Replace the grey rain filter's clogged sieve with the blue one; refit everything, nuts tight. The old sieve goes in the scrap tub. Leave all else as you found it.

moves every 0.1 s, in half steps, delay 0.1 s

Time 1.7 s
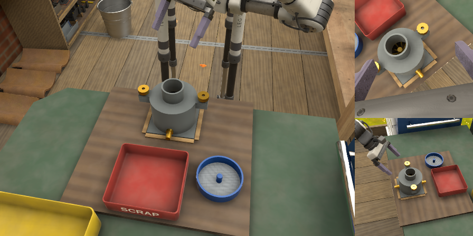C550 R497606406458573446420499560110e596615445

R506498473504464498500
R506498473504462498500
R505498476503464497500e480442489
R505498476503466497500
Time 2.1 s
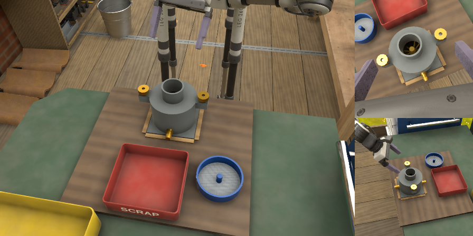C550 R498605400475575439407499536110e594602444

R505500481504470498500
R502500486502478499500
R501500493502488499500
R501498497
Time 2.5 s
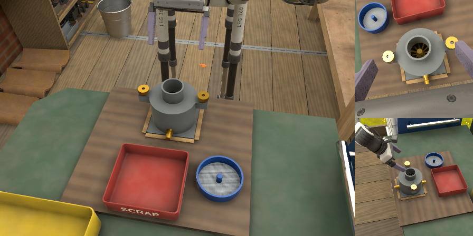C550 R498605397488576437402500519110e589592442

R500500500500500500500
R500500500
hold
R497500499501504497500
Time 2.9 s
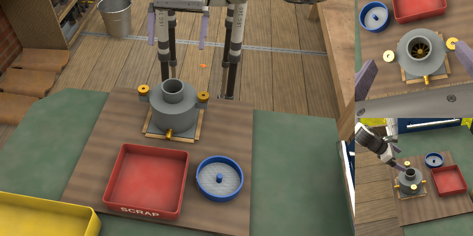C550 R498605396489577437401500517110e589591442

R493502499503508497500
R487504495506516493500
R480506494509524490500
R475508493510530487500
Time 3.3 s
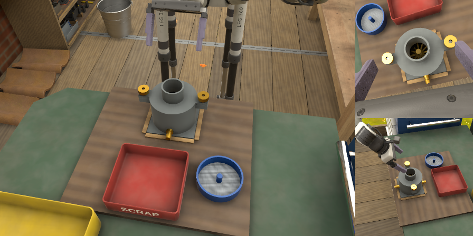C550 R496605396487579440403503525110e588591441

R473510494510532487500
R474510492511532486500
R475510493511532486460
R475510493511532486460
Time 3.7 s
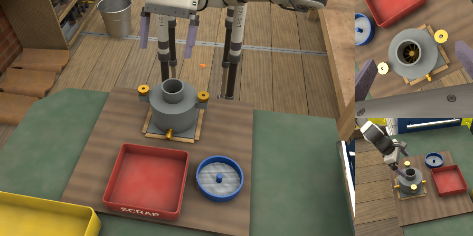C550 R491607394482585450413509548110e584592435

R475512493511532486460
R475512493511532486500
R478514494511532486460
R478514494511532486460
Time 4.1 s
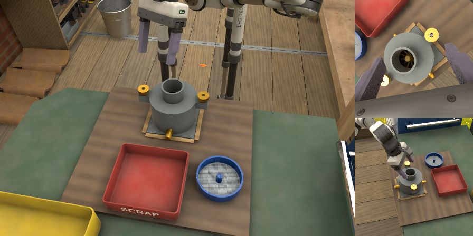C550 R486610393481591463428513568077e579593429

R478516494510532487473
R480516494510532487500
R481518495511532486500
R481518495511534486500e474486485
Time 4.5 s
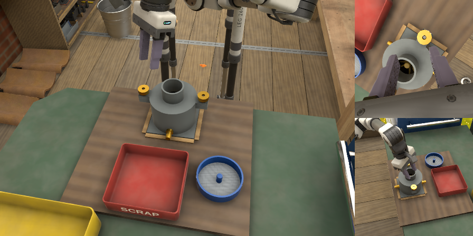C550 R482613392482595473445513582043e573594424

R483520497511534486500e476480491
R488520497511532486500
R488522497511532486500
R488524497511532486500e472498482
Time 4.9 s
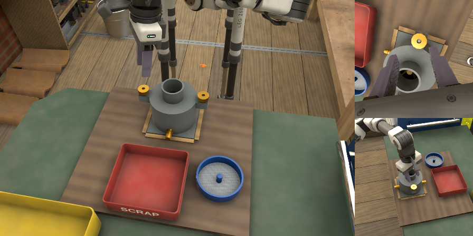C550 R478617391487598485468510594043e567592420

R491526500510532487500e476484491
R496526500510530487500e480484494
R498526501510530487500
R500526500509524490500
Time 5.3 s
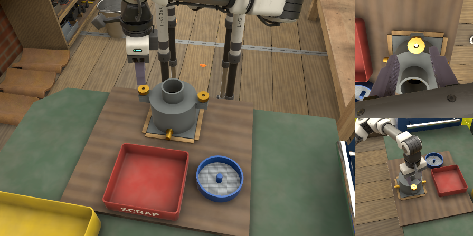C550 R476623391496600497495503600043e562590418

R501526502504514494500
R501520502501506497500
R500510500
hold
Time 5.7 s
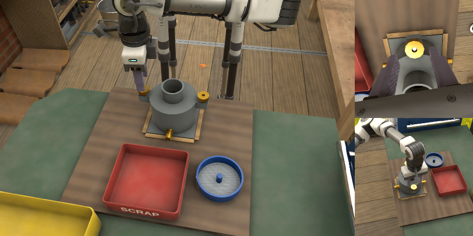C550 R476628391500600500505500600043e560592416

hold
R500502500
R501516502
R499530503
R499536503
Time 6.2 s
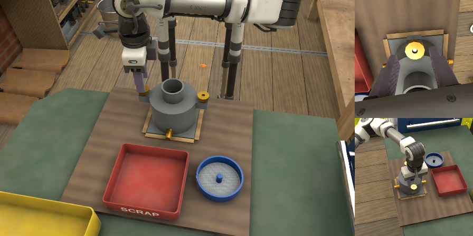C550 R476629391500600500504500600043e560593415

R500532500
R500520500
R500506500
hold
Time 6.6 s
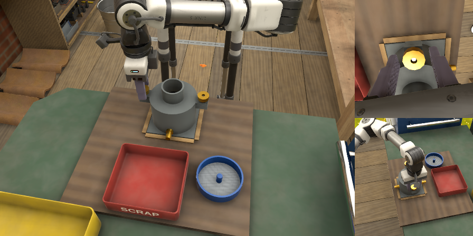C550 R476636391500600500504500600043e561596415

R500498500500500500475
hold
R500500500
hold
hold
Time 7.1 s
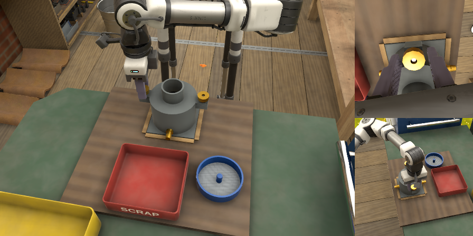C550 R476635391500600500504500600030e561596415

hold
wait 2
R500500500500458500500
R500500500500416500500
R500500500500400500500
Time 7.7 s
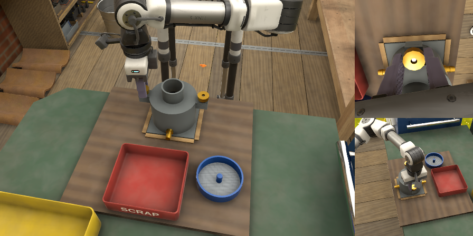C550 R476635391500600500493500600029e561595415

R500500500500398500500
R500500500500398500500
R500500500500398500500e500474511
R500500500501398502500e501496502
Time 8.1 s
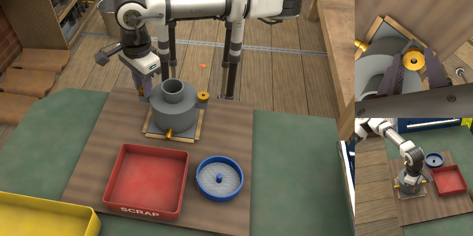C550 R476635391500600500427500569029e561587418

R500500500501398502500
R500500500501398502500e499506498
R500500500501398502500e499504498
R500500500501398502500e499504498
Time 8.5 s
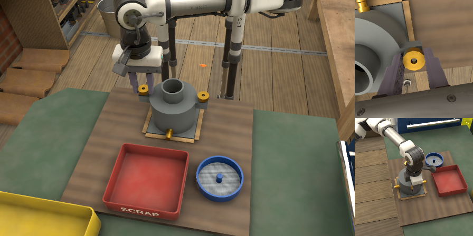C550 R476635391500600500400500501029e561585419

R500500500501398502500e500502500
R500500500501398502500e501498502
R500500500500398500500e500500500
R500500500500398500500e499494503
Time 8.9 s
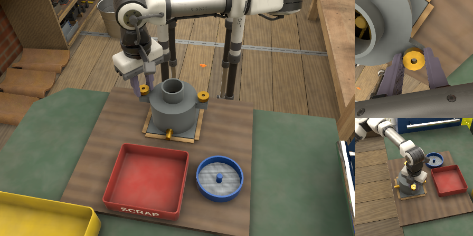C550 R476635391500600500426500432029e561585419

R498500501500402500510
R500500500500424500500
R500500500500458500500
R500500500500520500500
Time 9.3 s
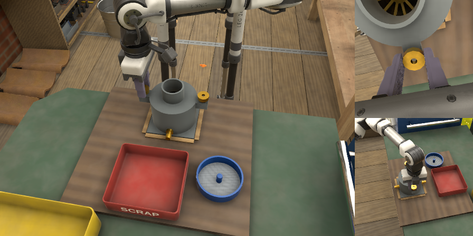C550 R476635391500600500485500401033e561582421

R498500501500578500500
R497500499500606500500e502544479
R500500500500610500500
R502500499500610500500
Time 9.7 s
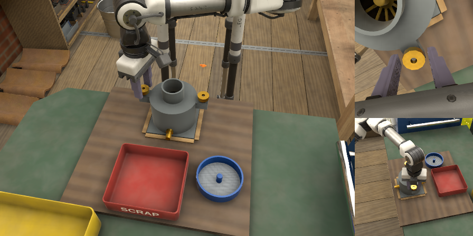C550 R476635391500600500455500410039e561586419

R500500500500612500500
R500500500500612500500
R500500500500610500500e498512495
R500500500500610500500
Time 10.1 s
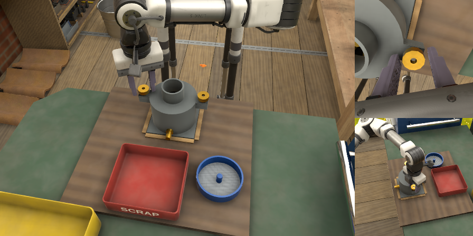C550 R476635391500600500404500471039e561594416

R500500500498610501500e500500500
R500502500498610501500e501496502
R500500500500610500500
R500500500500610500500e500500500
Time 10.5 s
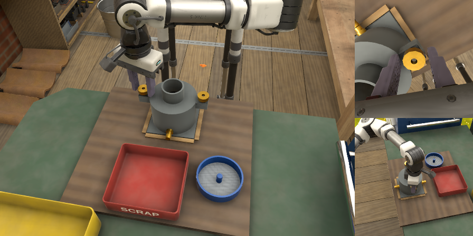C550 R476635391500600500419500558039e561594415

R500500500500610500500
R501498502500610500500e499492503
R500500500500610500500e499492503
R500500500500610500500e500500500
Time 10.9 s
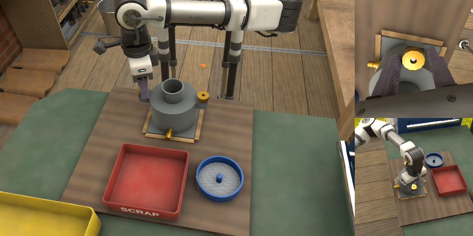C550 R476635391500600500486500599039e561595415

R500500500500612500500e500500500
R499500498500612500500
R500500500500610500500e500500500
R500502500500610500500e501496502
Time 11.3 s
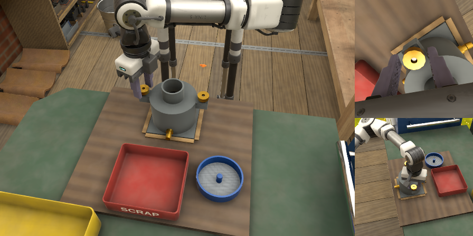C550 R476635391500600500554500584039e561595415

R500500500498610501500e500500500
R500500500500610500500e501496502
R500500500500610500500
R500500500500610500500e501494502
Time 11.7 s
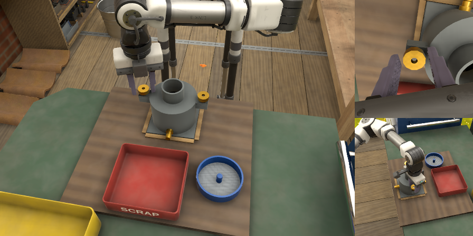C550 R476635391500600500600500508039e561595415

R500500500500612500500e498494501
R500498500498612501500
R500500500500606500479
R500502500499580498500
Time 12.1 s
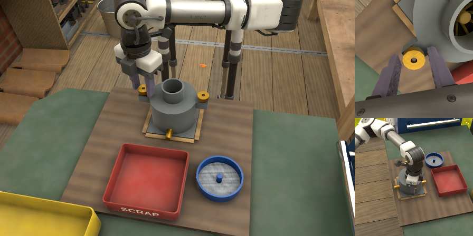C550 R476635391500600500574500433039e561596415

R500502500500550500500
R500500500500524500500
R500500500500508500500
hold
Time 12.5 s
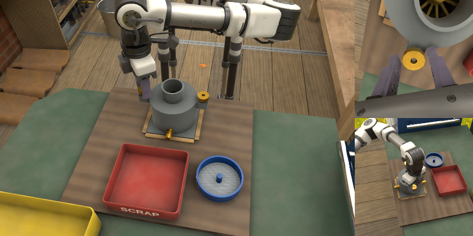C550 R476635391500600500541500409039e560600413

hold
hold
hold
hold
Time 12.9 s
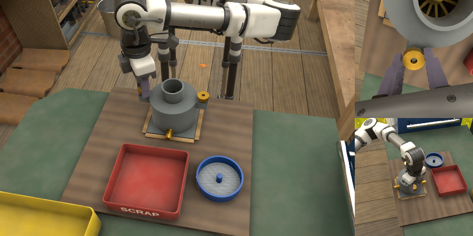C550 R476635391500600500540500408029e560600413

R500500500500456500500
R500498500500410500500
R500498500500390500500
R500498500500390500500
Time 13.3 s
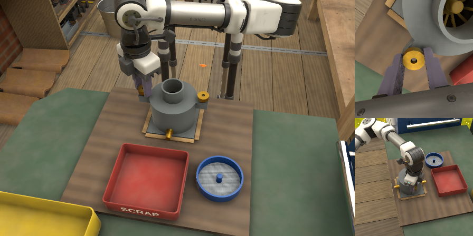C550 R476635391500600500574500432028e560597414

R500498500500390500500
R500498500500390500500e501456517
R500498500500390500500
R500498500500390500500
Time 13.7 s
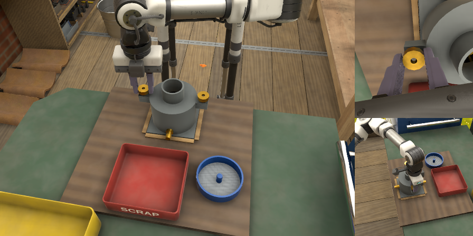C550 R476635391500600500600500507028e561590417

R500498500500390500500e500490504
R500498500500390500500e500502500
R500498500500390500500e501508497
R500498500501390502500e500500500
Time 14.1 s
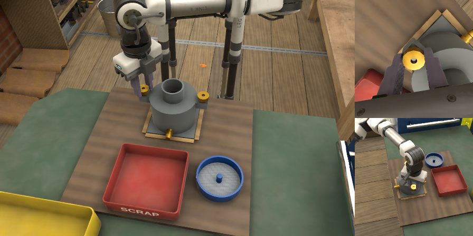C550 R476635391500600500564500577028e561586419

R500498500501390502500e501504497
R500498500500390500500e500500500
R500498500500390500500e499504498
R500498500500390500500
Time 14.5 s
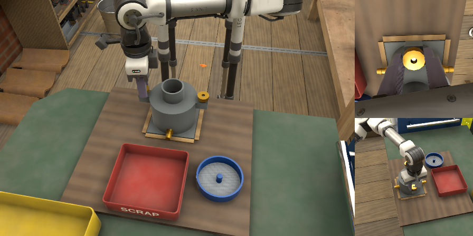C550 R476635391500600500489500599028e561586419

R500498500500390500500e500500500
R500498500500388500500e500500500
R499498498500388500500e500508496
R499498498500390500500e500498500
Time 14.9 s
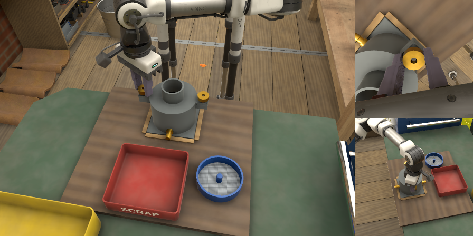C550 R476635391500600500420500560028e561586419

R499498498501390502500e499506498
R500498500501390502500e501498502
R500498500500390500500e501496502
R500498500500390500500e501496502
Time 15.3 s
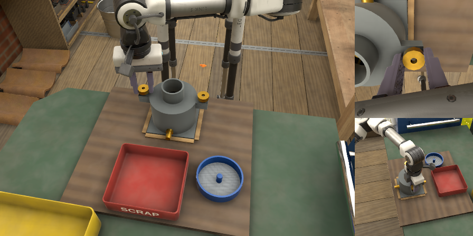C550 R476635391500600500401500484028e561586419

R500498500500390500500e502504499
R500498500500390500500e500500500
R500498500500390500500
R500498500500394500510e499470513
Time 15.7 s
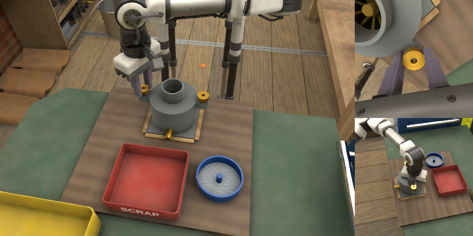C550 R476635391500600500444500417028e561586419

R500498500500418500500e501488506
R500498500500456500500e502514495
R500498500500520500500
R500500500500578500500
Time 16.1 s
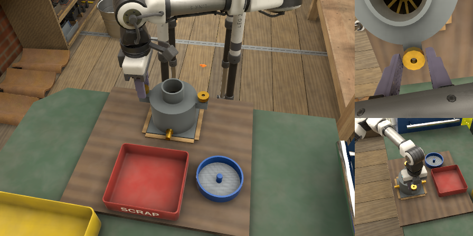C550 R476635391500600500487500401038e561584420

R500502500500606500500
R500500500500610500500
R500500500500610500500
R500500500500610500500
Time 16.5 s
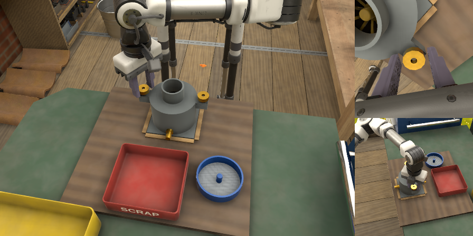C550 R476635391500600500423500437038e561591417

R500502500500610500500e497516493
R500500500500610500500e501508497
R500500500498612501500e502492504
R500500500500612500500
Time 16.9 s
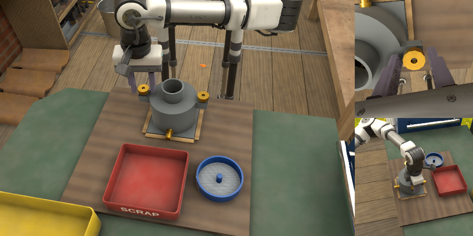C550 R476635391500600500400500503038e561595415

R500500500500610500500e502492504
R498500501500610500500
R500498500500610500500e501508497
R500500500500610500500e500498500
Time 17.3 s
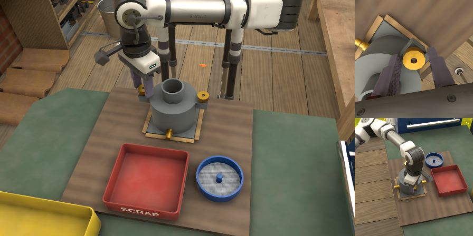C550 R476635391500600500441500581038e561594415

R500500500500610500500
R500500500500610500500e502492504
R500502500500610500500
R500500500500610500500e501496502
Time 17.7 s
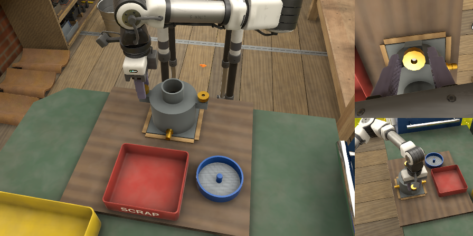C550 R476635391500600500518500598038e561595415

R500500500500612500500e501496502
R500498500500612500500e500500500
R500500500500610500500e501496502
R500500500500610500500
